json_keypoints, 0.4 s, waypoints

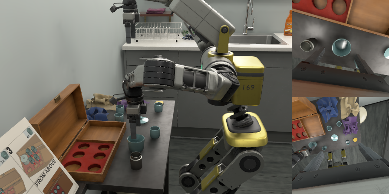R 438 -157 1181, 0 0 -100, 0 -100 0, 110. L 373 172 875, 0 0 -100, 0 -100 0, 95. Base. Camera 178 1212 1452, 13 -91 -38, -99 -13 -3
{"right": {"points": [438.4, -156.7, 1300.7, 438.5, -91.7, 1180.7, 438.4, -221.7, 1180.6]}, "left": {"points": [372.7, 172.1, 995.0, 372.7, 114.9, 874.9, 372.5, 229.9, 875.2]}, "base": [0.0, 0.0, 0.000]}

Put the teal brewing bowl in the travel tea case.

{"right": {"points": [438.5, -156.7, 1300.6, 438.6, -91.7, 1180.6, 438.5, -221.7, 1180.5]}, "left": {"points": [371.2, 169.0, 946.3, 371.1, 113.7, 826.2, 371.1, 224.7, 826.4]}, "base": [-0.2, 0.0, 0.000]}
